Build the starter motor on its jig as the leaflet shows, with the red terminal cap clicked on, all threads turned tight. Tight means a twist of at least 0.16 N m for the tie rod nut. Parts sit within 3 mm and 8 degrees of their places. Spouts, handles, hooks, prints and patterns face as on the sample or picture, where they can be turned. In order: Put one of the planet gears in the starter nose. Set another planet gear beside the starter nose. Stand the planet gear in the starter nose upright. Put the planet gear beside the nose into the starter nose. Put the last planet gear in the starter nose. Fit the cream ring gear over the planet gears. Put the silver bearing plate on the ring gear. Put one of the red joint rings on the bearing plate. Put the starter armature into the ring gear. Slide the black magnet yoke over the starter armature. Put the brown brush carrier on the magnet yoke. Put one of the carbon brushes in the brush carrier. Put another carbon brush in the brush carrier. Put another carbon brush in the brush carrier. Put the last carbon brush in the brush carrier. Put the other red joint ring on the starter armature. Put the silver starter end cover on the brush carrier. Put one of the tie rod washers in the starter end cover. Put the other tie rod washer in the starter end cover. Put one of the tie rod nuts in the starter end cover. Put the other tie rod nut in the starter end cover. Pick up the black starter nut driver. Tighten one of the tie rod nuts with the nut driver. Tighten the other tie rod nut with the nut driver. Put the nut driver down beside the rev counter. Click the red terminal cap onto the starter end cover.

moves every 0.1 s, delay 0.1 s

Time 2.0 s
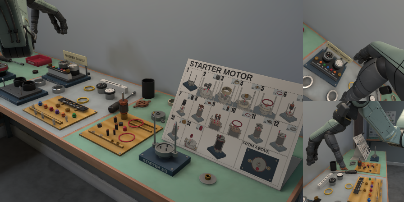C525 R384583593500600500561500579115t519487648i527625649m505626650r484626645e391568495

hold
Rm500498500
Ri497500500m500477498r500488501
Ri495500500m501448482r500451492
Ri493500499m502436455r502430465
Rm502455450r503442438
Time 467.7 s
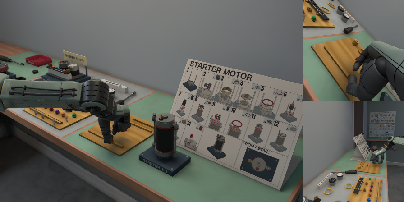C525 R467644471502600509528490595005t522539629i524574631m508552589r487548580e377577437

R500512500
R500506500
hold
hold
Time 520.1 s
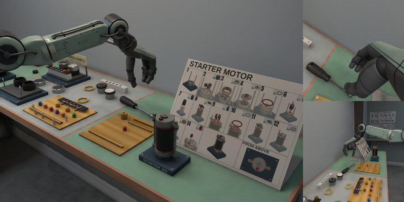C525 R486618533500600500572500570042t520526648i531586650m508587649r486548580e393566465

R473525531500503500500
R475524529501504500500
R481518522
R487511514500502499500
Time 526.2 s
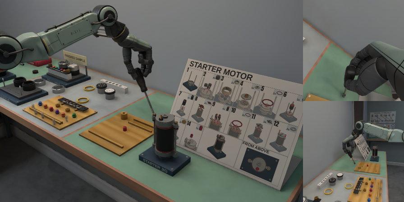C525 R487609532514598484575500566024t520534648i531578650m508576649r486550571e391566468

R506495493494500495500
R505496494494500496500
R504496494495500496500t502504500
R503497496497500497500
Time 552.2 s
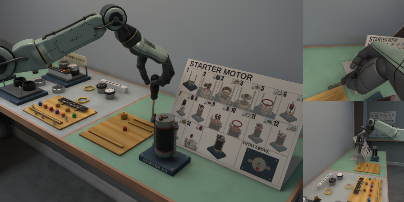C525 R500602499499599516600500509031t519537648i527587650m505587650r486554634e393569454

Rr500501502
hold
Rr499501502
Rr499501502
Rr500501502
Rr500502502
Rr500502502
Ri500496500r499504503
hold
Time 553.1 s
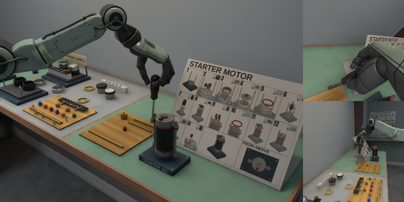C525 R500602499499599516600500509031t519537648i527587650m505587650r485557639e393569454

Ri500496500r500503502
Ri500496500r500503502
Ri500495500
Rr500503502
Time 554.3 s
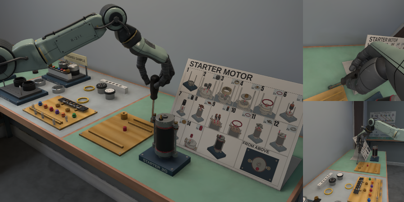C525 R500602499499599516600500509027t519537648i527578650m505587650r485563644e393569454

hold
Rt500505501
Rt500508499i500499499
Rt500510498
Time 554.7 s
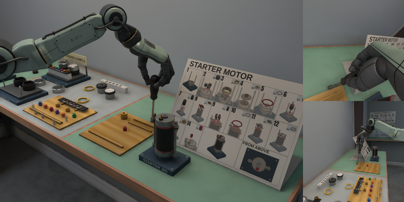C525 R500602499499599516600500509022t519540650i527575651m505586650r484563644e393569454

Rt501513497r499500499
Rt500513497i500497499m500499500r499501499
Rt500513496i500494499m501497499
Rt499512496i500495499m501494498
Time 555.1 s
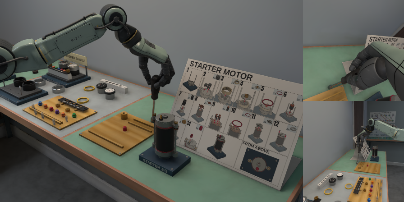C525 R500603499499599516600500509019t519545649i527578650m505588651r484564643e393569454

Rt499511497m501493498r501499500
hold
hold
R499494500
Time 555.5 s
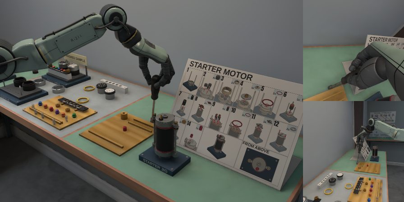C525 R500602499499599516600500509018t518546649i528577650m506588650r484564644e393569454

R500489500t498502498i500496499m499497499
R500487500t497499499i499495499m499495499r500498500
R500489499t497498499m499494498r500497500
R500493500t498504498i499495499
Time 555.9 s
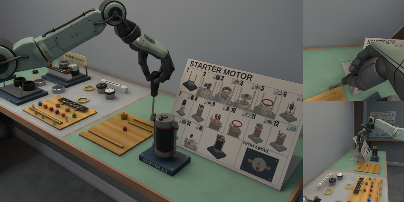C525 R500598499499599516600500509020t517542649i527575650m505586650r484563643e394569454

Rt500510497m500495499
Rt500513497i500498500r499501501
hold
R499498499
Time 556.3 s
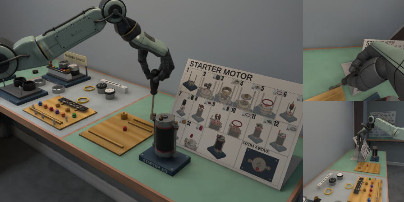C525 R500597499499599516600500509018t517543649i527575650m505585650r484562644e394568454

R498491497500499499500t500507499i501501500m501500500r501503500
R497483494500497498500t500511497i501502499m502499499
R496475492499495498500t501513497i501503500r501503500
R495471490499494497500i500500499m501496498r501501499
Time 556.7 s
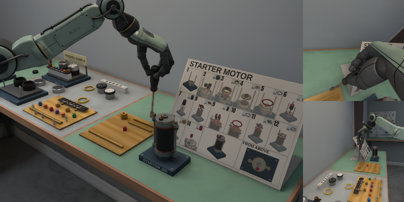C525 R499592497500599516599498512019t517545649i528577650m506588650r484565644e394569454

R495468490500494497500i499496499m500493498r501499499
R494469490500494497500t499506498i499495499m499493498r500496498
R495468490500493497500
R495469489499493497500
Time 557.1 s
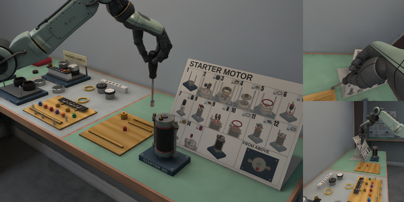C525 R496577492504599515597492523018t517546649i527577650m505588650r484564643e395568451

R495471485499493497500
R494474480500492497500
R495479475500491496500
R496484472499491496500
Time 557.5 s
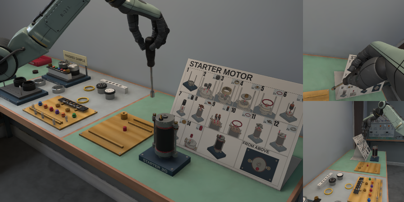C525 R494565484508598515593487534018t517545649i527577650m505588650r484563643e398568447

R497487470499491496500
R497488469500491496500
R496489468500491496500
R497489468499491495500
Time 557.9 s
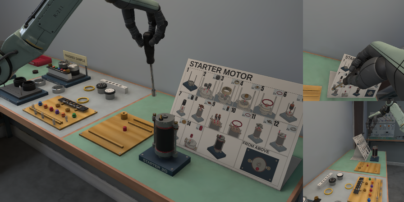C525 R493561472512598516587482546018t517545649i527577650m505588650r484563643e398568442

R499491469499491495500
R501493469500491496500
R504496470500491496500
R507499472499491496500
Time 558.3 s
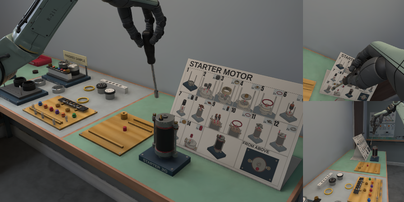C525 R493557458518597517578476557018t517545649i527577650m505588650r484563643e399567434

R509501473499492496500
R509502474500492496500
R509502474500492495500
R509502474499492495500
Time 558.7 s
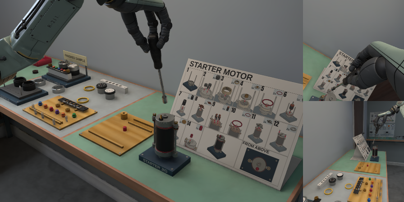C525 R498558445522596519567471568018t517545649i527577650m505588650r484563643e402564425

R509502474499492496500
R509503475500492496500
R506506479500494497500
R504507484500496497500
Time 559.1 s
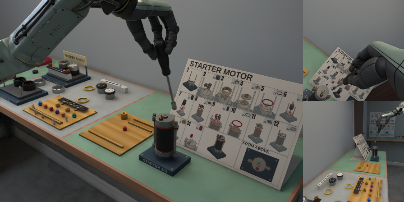C525 R502559435525594522557467576018t517545649i527577650m505588650r484563643e405561419

R502508488500497498500
R501508490500497499500
R500505494
hold
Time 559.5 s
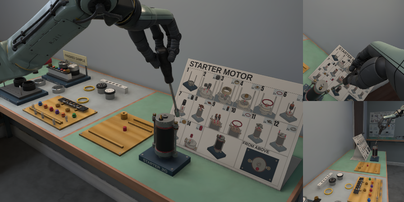C525 R502562430526594523553466578018t517545649i527577650m505588650r484563643e405561417

R500500500
hold
hold
R500502500500499501500
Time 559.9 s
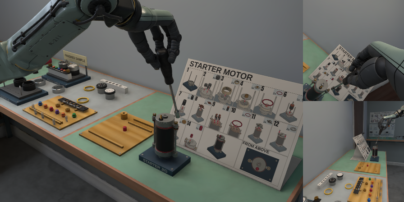C525 R502563430526594523553466578018t517545649i527577650m505588650r484563643e405561416

R500504499501499502500
R501504498502499502500
R500503498501499502500
hold
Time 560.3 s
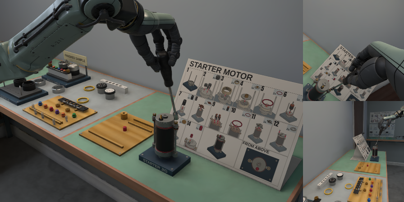C525 R503564430523594525553466578018t517545649i527577650m505588650r484563643e406560416

R500500501
hold
hold
R499502499501499500500
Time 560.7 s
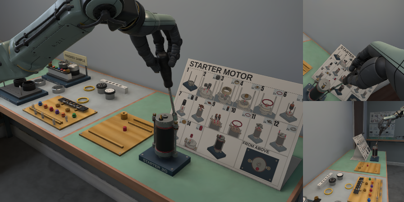C525 R502565430523594525553467578018t517545649i527577650m505588650r484563643e406560416

R499505499
R499506500
R499505500
hold
